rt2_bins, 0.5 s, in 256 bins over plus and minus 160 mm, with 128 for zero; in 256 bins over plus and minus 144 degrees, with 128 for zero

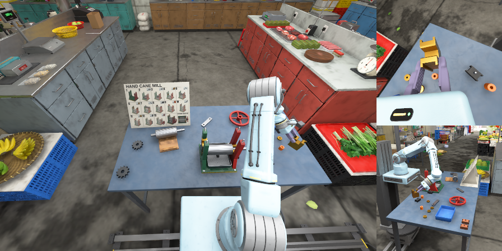R 450 -374 158, -63 -56 -53, -66 75 -1, 29. Base. Head 0 49. Camera 18 184 779, 65 0 -76, 0 -100 0

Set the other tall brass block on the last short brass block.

0 128 229 178 129 128 113 188 128 128 128 128 128
